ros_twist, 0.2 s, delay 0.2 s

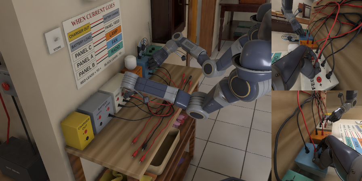R 661 -302 73, 75 6 -66, -8 100 0, 1, tips 19 36 106, 18 57 109, 6 46 62, -10 43 55, -22 42 51. L 641 8 67, 61 -8 -79, 12 99 0, 2, tips 18 -35 107, 18 -58 107, 6 -46 62, -10 -43 55, -22 -42 51. Base. Camera 61 919 757, 43 -74 -52, -88 -46 -7

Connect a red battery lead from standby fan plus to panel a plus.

right_twist: {linear: {x: 0.000, y: 0.000, z: 0.000}, angular: {x: 0.00, y: 0.00, z: 0.00}}
right_gripper: {position: 0.000}
right_thumb: {thumb_x: 0.000, thumb_y: 0.000, thumb_z: 0.000}
right_index: {index_x: 0.000, index_y: 0.000, index_z: 0.000}
right_middle: {middle_x: 0.000, middle_y: 0.000, middle_z: 0.000}
right_ring: {ring_x: 0.000, ring_y: 0.000, ring_z: 0.000}
right_little: {little_x: 0.000, little_y: 0.000, little_z: 0.000}
left_twist: {linear: {x: 0.007, y: 0.000, z: 0.004}, angular: {x: 0.00, y: -0.21, z: -0.01}}
left_gripper: {position: 0.000}
left_thumb: {thumb_x: 0.000, thumb_y: -0.005, thumb_z: -0.005}
left_index: {index_x: 0.000, index_y: 0.005, index_z: -0.005}
left_middle: {middle_x: 0.000, middle_y: 0.000, middle_z: 0.000}
left_ring: {ring_x: 0.000, ring_y: 0.000, ring_z: 0.000}
left_little: {little_x: 0.000, little_y: 0.000, little_z: 0.000}
cmd_vel: {linear: {x: 0.000, y: 0.000}, angular: {z: 0.00}}
